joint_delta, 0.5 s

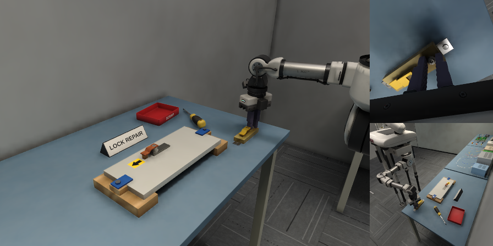R joints 83 89 -92 103 -91 89 -148, 670 -264 30, 0 0 -100, -21 -98 0, 15. Torso joints 589. Base. Camera 163 506 459, 68 -59 -43, -65 -76 1

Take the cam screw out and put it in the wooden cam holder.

R500499499500499499500511 B500500500
